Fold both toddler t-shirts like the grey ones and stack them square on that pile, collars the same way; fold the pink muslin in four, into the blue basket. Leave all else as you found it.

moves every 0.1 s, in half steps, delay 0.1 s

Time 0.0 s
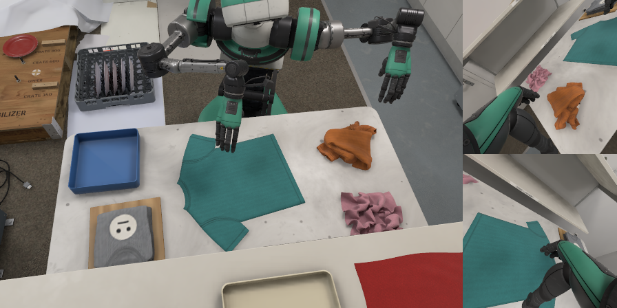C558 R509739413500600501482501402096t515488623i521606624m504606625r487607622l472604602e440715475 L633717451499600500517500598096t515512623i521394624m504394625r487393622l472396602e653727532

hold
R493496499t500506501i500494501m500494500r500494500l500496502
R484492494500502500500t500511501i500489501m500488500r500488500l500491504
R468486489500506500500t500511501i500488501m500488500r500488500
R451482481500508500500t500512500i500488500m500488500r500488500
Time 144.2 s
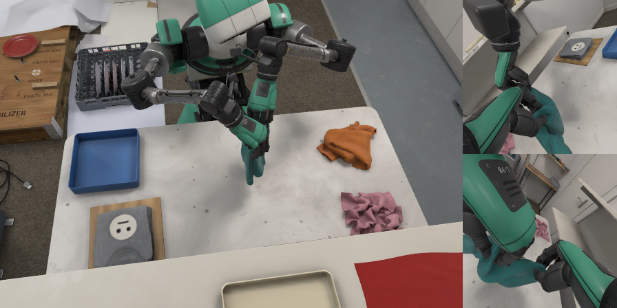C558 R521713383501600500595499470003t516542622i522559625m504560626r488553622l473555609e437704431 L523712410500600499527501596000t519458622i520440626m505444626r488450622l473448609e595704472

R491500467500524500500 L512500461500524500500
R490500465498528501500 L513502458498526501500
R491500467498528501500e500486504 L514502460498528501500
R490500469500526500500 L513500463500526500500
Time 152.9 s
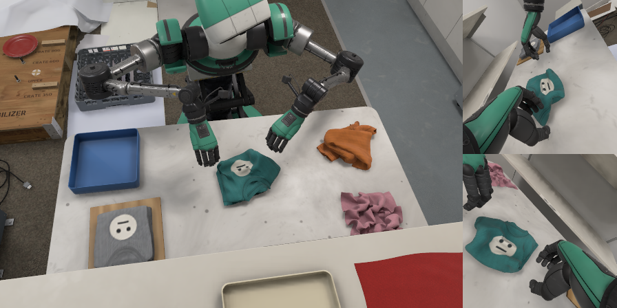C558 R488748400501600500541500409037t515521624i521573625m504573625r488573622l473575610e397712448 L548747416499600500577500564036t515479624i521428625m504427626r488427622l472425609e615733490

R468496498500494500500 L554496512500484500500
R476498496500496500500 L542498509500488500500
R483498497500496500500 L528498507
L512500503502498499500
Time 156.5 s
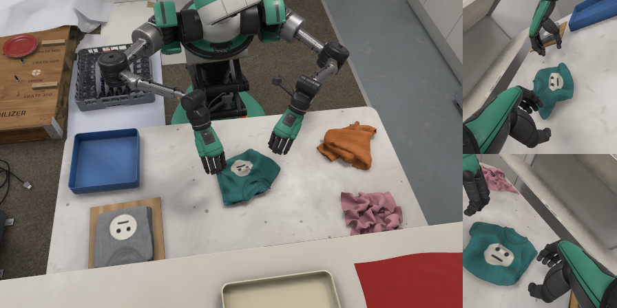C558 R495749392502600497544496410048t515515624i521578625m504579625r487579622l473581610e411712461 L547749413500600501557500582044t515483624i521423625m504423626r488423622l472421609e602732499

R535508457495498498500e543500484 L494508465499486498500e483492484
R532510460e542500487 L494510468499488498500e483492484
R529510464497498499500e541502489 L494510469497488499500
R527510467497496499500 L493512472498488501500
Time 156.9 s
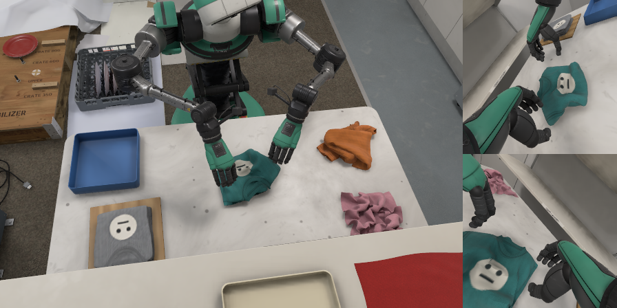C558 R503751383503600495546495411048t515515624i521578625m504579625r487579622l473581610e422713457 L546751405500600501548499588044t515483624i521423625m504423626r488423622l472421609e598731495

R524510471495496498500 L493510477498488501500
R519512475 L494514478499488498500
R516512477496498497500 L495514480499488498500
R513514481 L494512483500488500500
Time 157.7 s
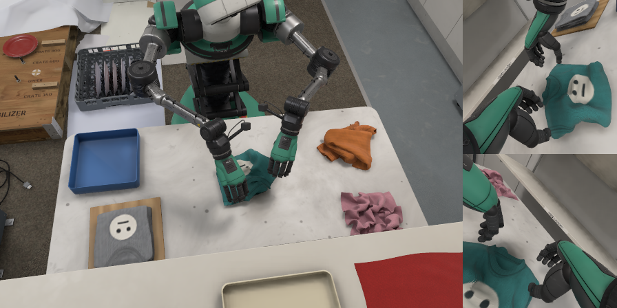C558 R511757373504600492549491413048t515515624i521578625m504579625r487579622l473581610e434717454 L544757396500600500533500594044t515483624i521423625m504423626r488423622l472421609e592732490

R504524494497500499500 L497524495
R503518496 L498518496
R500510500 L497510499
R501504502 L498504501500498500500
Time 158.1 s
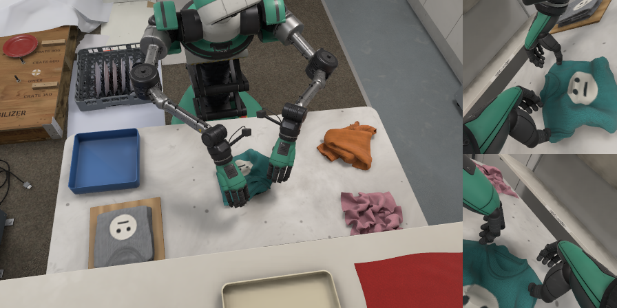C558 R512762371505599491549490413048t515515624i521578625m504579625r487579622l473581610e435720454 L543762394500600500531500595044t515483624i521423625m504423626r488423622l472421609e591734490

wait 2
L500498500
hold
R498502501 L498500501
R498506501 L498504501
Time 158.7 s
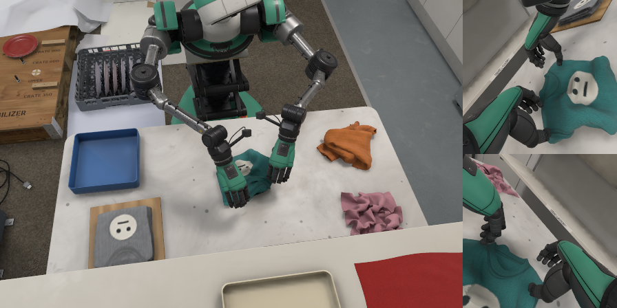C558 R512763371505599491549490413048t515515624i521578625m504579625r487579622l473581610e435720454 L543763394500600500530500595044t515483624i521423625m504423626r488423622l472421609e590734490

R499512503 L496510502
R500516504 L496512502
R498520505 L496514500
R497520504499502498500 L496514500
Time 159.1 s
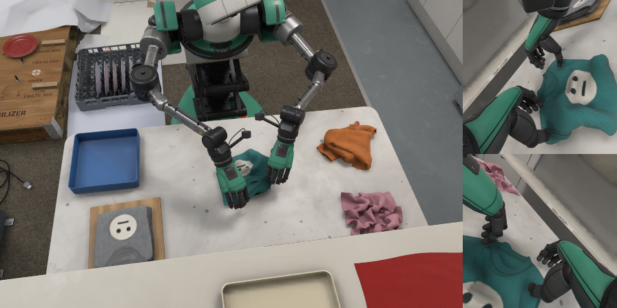C558 R512766372505599491549490413048t515515624i521578625m504579625r487579622l473581610e434721454 L543765394500600500530500595044t515483624i521423625m504423626r488423622l472421609e590735490

R496514502 L496510502499502498500
R499508503 L496506502
R501504502
hold
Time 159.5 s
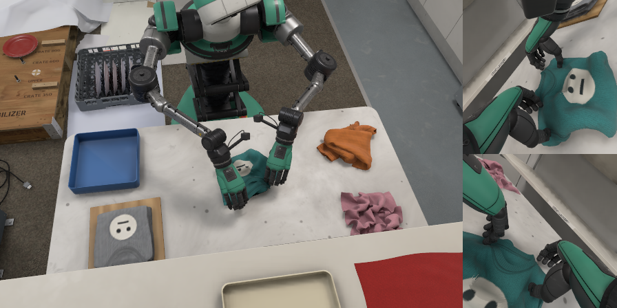C558 R512769372506599490548489413048t515516624i521578625m504579625r487579622l473581610e433723454 L542768394501600500531500595044t515483624i521423625m504423626r488423622l472421609e590736490

hold
Rt499499501
L501500502
L501504502
L500506500
L500506500
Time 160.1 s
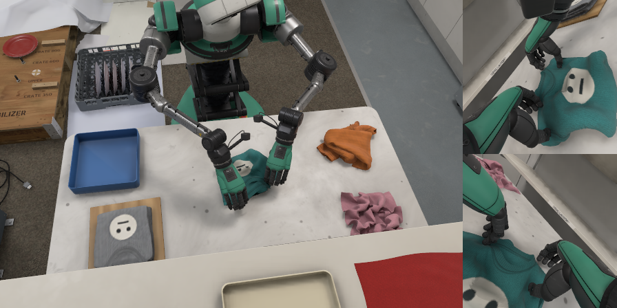C558 R512769372506599491548489413048t515516625i521578625m504579625r487579622l473581610e433723454 L542768395501600500531500595044t515483624i521423625m504423626r488423622l472421609e590736490

L500504500
L500504500
hold
hold
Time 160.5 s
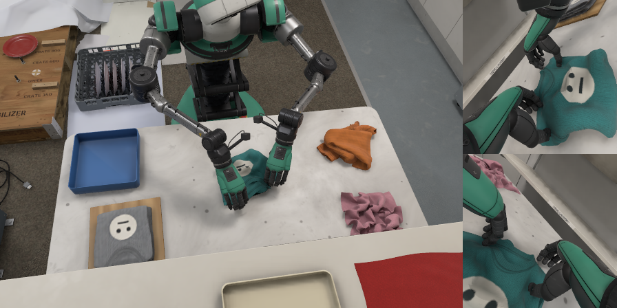C558 R512769372506599491548489413048t515516625i521578625m504579625r487579622l473581610e433723454 L542769394501600500531500595044t515483624i521423625m504423626r488423622l472421609e590737490

Rt500498499 L500502500
L500504500
hold
L500504500t501501500
hold
Li500500501
hold
Rt500499501
hold
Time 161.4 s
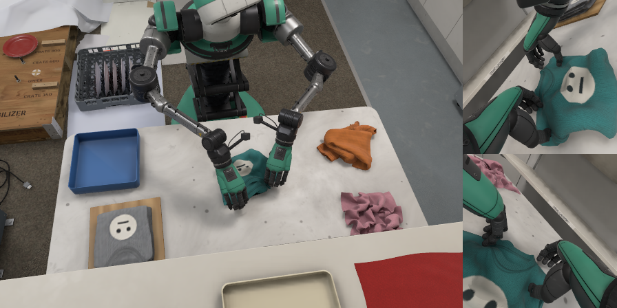C558 R512769372506599490548489413049t515515624i521578625m504579625r487579622l473581610e433723454 L542769394500600500531500595045t515483624i521424626m504423626r488423622l472421609e590737490

Li500499500
Rt500500501i500499500m500499500r500499500 Lt500500501i500501500m500502500r500501500l500501500
Rt500502499m501500500r500495500l500495500 Lt500497500i500504499r500506500l500506500
R499500503t500508499i500497500m500498500r500494500 Lt500492499i500506499m500502499r500508500l500508500
Rt500504499m500497500r500497500l500499500 Lt501485497i500510498m500504499l500507500
R497500504t500505500m500499500r500498500l500498500 Lt502480496i500511498m500505499r500504500
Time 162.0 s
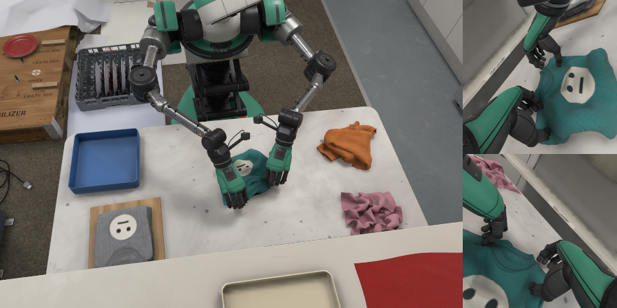C558 R511769373506599491548489413043t515519624i521576625m504578625r488574622l473576610e433723454 L542769394500600500531500595038t515480624i521428625m504426625r488429622l472427609e590737490

Rt500498500i500500501l500501500 Lt502478494i500512497m500507498r500503500l500503500
R499500503t500502500i500496500m500496500r500497500l500497500 Lt501485496i500510498m500507499r500504500l500504500
R499500503t500503500i500496500r500497500l500497500 Lt500492498m500506499r500505500l500505500
R497500504i500494500r500496500 Lt500499501i500504500r500505500l500505500
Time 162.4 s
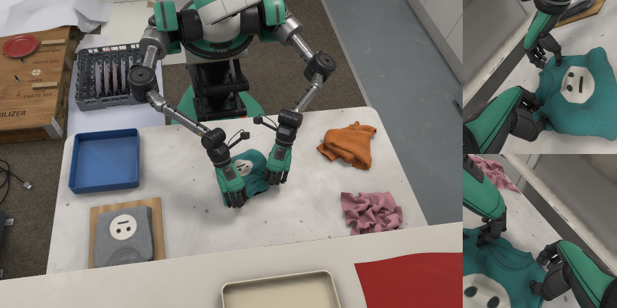C558 R511769373506599490548489413038t515521624i521573625m504575625r488572622l472576610e432723454 L542770394501600500531500595008t516459619i521439623m504433623r488433622l472431609e590737490

R497500504t500503500i500496500m500496500r500496500l500496500 Lm500503500r500505500l501505500
R497500504t500503500i500495500m500496500r500496500l500496500 Lt500500501
Ri500496500m500496500r500497500l500496500 Li499504500m500502501r500503500l500503500
R499500503t500503500i500496500m500496500r500497500l500495500e498492501 Lr500503500l500503500
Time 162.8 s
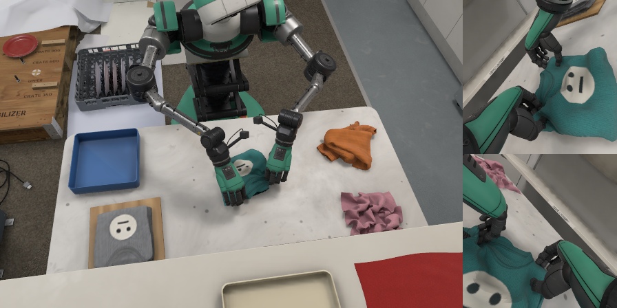C558 R511769374506599490548489413029t516525624i521568625m504570625r488567622l472571610e431723454 L542770394500600500531500595007t516460621i521440624m504437624r488439622l473437609e590737490

R498498505i500496500m500496500r500497500l500495500 Lt500495499i499506499m500503500
Rt499503500i500496500m500496500r500496500l500496500 Lt501493498i500507498m500504499r500503500l500503500
R499502503t499503500i500496500m500496500r500496500l500496500 Lt501490497i500509498m500505499
R499502503t499503500i500496500m500496500r500496500l500497500 Lt501489496i500509497r500503500l500502500
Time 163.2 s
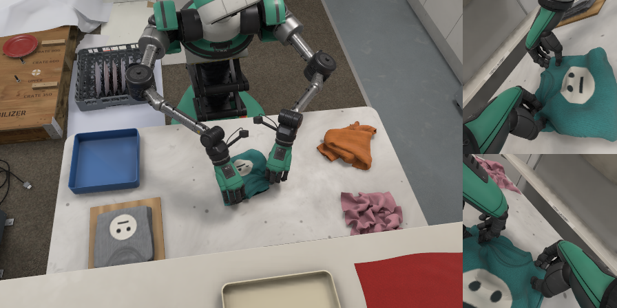C558 R510769374506599490548489413021t515528624i521563625m504565625r488563622l472565610e430722454 L542770394500600500531500595004t516460621i521441624m504439624r488442622l472440609e590737490

R497500504t500503500i500496500m500496500r500497500l500496500 Lt502484494i499512496m500505499l500502500
Rt500503500i500496500m500496500r500497500l500496500 Lt502483493i499513495m500506498r500502500l500502500
R499500503t500504500i500496500m500496500r500496500 Lt502479490i499516494m500507497l500502500
R499500503i500496500m500496500r500496500l500497500 Lt502478490i500517494r500502500
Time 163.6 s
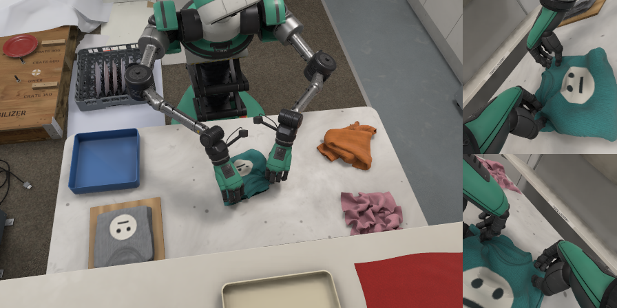C558 R510769375506599490548489413013t515531624i521559626m504560625r488559622l472561610e429722455 L542770394500600500531500595003t516459622i520442625m504441624r488444622l472443609e590737490

R497500504t500504500i500494499m500496500r500494500l500494500 Lt503478489m501507497l500501500
R497500504t500504500i500494499m500495500r500494500l500494500 Lt503477489i499518493l500501500
Rt500504500i500494499m500495500r500494500l501493499 Lm501508498r500502500l500502500
Rt500504500i500495500m500495500r500494500l501493499 Lt502476489
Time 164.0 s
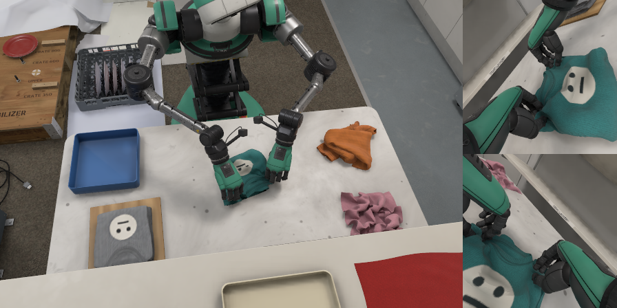C558 R510769376506599490548489413004t515535624i521553625m504555625r487553622l472555610e428722455 L542769394500600500531500595002t517459622i521442625m504442624r488446622l472444609e590737490

Rt500505500i500495499m500495500r500495499 Li500519492m500508497
Rt500506500i500494499m500495500 L501504502t503476488r500501500l500501500
Rt500507499m500494499 Lt503475488i500520492m500508496l500501500
Rt500512496i499493498m500496498 Lr500501500
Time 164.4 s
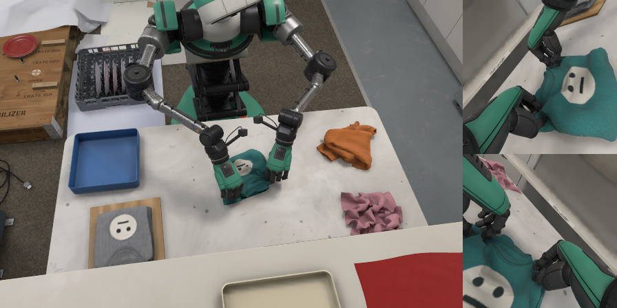C558 R510769376506599490548489413000t515536626i522551626m504551626r487547621l473549609e428722455 L542769394500600500531500595001t516459622i520441625m504443625r488448622l472446609e590737490

Rt502525490i498486494m501492496
Rt504536483i497480491m501490494 L500504500l500501500
R500500500t504536482i497479490m501489494 Lm501508497
hold
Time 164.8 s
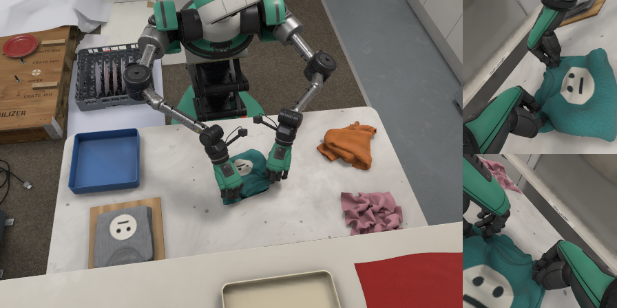C558 R510769376506599490548489413000t516538625i522551626m503549625r487547621l473548609e428722455 L542770394500600500531500595001t515458622i516441625m504444624r488449622l472447609e590737490

Ri497479490
Rt504534483m503492496 Li503521492r500501500
hold
hold
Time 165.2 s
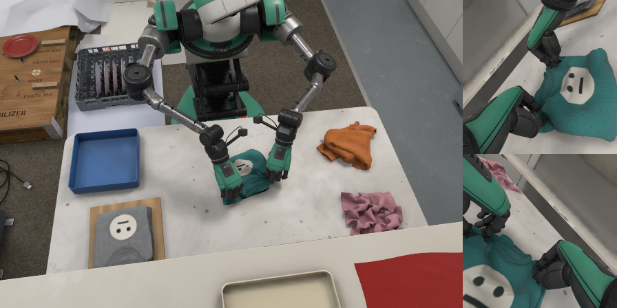C558 R510769376506599490548489413000t515539625i521551626m503548625r487547621l473548609e428722455 L542770394500600500531500595001t515459622i516442625m504444625r488449622l472447609e590737490

Rt504534483m501490495 Lt504474487
Li504521492m500508496l501501500
Ri497478490
hold
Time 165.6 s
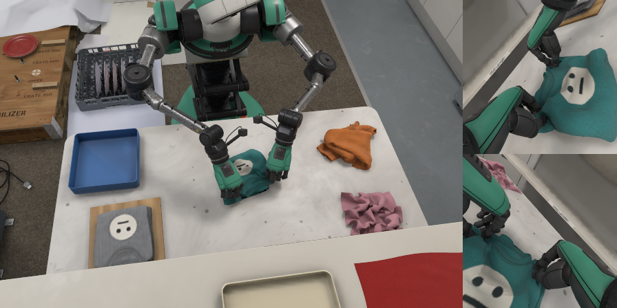C558 R510769376506599490548489413000t517539625i521552626m508549626r487547621l473548609e428722455 L542769394500600500531500595001t517459623i519442626m504444625r488450622l472448609e590737490

Lr500501500
Lt501473487
hold
Ri496479490m497491494 L500504500500500500500
R499496498t501526488i497487494m497496496r499505501l498505501 L500500500m501507497l500501500
R500492496501500502500t499502497i499505499m498510499r499517502l497518502 L501494502i497522491
R499484494503500501500t498481500i499521500m499520500r498530502l498526501 L503482501498500501500
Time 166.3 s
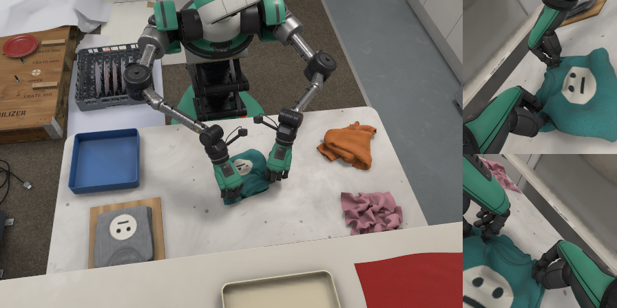C558 R510769376506599490548489413000t517539625i522552626m506549626r487548621l472549609e428722455 L542769394500600499531501595000t519459623i523442626m503446624r488450622l473448609e590737490

R498476492503500501500t499475500i501523499m499525500r501522500l501524499 L504470503496500502500t500473486m501507497
R494470492503500501500t499476500i500521499r502510498 L505462506496500502500r500501500
R492468493504500503500t500489500i500510499m499511500r502505498l502507499 L505458506496502502500
R490466494t500498500i500503500 L506456508496502502500
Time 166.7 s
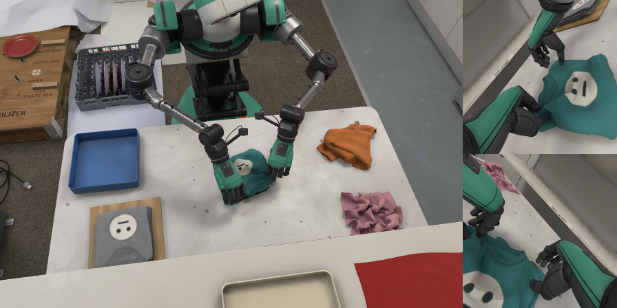C558 R509764374505600492548491413040t515519624i521574625m505573625r487574622l471576609e430720454 L543764395499600497531503595000t517458623i516442626m504447624r488451622l473449609e592736491

R491466495504498503500m500501500 L504458509495502503500
R488468497504498503500 L505458511493502503500
R485468501504498503500i500499500 L506458513493502503500
R480466500504496503500 L505458515493504503500
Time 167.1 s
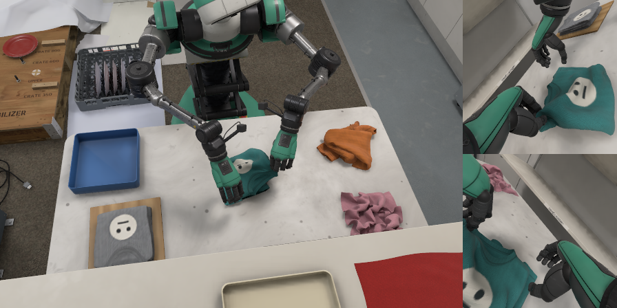C558 R507757373503600495549494413046t515516624i521577625m504577625r488577621l472579609e432717454 L544755397498600493533507594000t517458623i516442626m504447624r488451622l473449609e594733493

R477466502 L504458518493504503500
R476468505503498501500 L503460521491504504500
R475466508504496503500 L502460523491504504500
R475468508504496503500e486480504 L504464522493504503500e522490518
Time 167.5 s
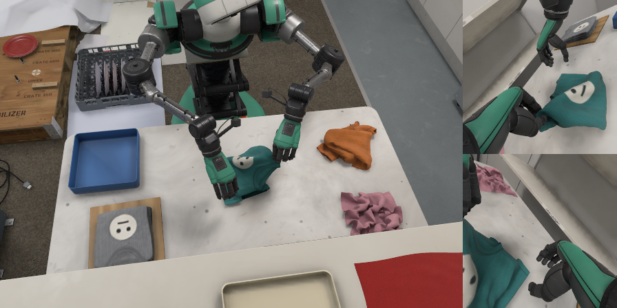C558 R502750373501600497551497414046t515516624i521577625m504577625r488577621l472579609e429715455 L544746400495599487535514593000t518458623i516442626m504447624r488451622l473449609e598732496

R475474508504498503500 L503468521495504503500
R479480508503498501500 L501476517495504503500
R485486505503498501500 L502482513
R493492503
